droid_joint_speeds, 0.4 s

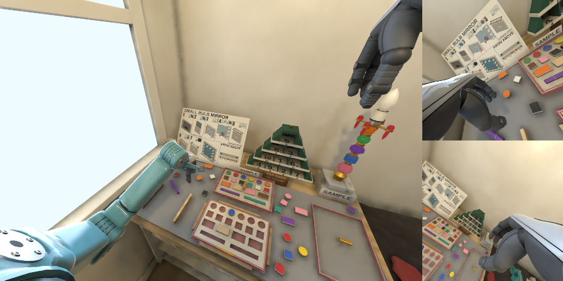R joints 139 18 -81 86 -87 100 -112, 471 -46 1298, 0 0 -100, 100 0 0, 44, tips 15 17 124, 21 76 125, 4 77 125. L joints 26 31 -7 112 14 -92 35, 519 350 875, 0 0 -100, -92 -39 0, 45, tips 15 -17 124, 21 -77 126, 4 -77 125. Torso joints 285. Base. Head 29 33. Camera 155 44 1360, 73 41 -54, 49 -87 0

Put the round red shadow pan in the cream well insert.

[0.00, 0.00, 0.00, 0.00, 0.00, 0.00, 0.00, 0.53, 0.000, 0.000, 0.000, 0.000, 0.000, 0.000, 0.000, 0.000, 0.000, 0.00, 0.00, 0.00, 0.00, 0.00, 0.00, 0.00, 0.53, 0.000, 0.000, 0.000, 0.000, 0.000, 0.000, 0.000, 0.000, 0.000, 0.000, 0.072, 0.004, 0.346, 0.00, 0.00]
